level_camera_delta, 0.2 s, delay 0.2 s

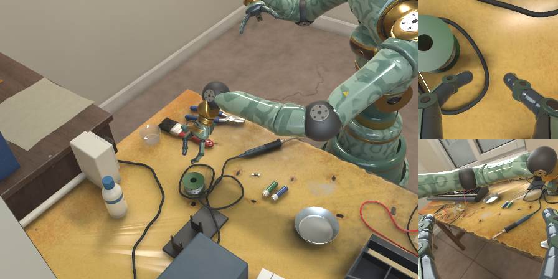R 92 552 992, 4 7 -100, -93 37 -1, 83, tips 0 -50 96, 0 49 97. L -102 750 710, -45 83 -34, -61 0 79, 24, tips 0 18 96, 0 -17 97. Camera 792, -5 70 71, 100 7 0

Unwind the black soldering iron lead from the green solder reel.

R500500500500500500500 L495531495500500500490t500495500i500505500
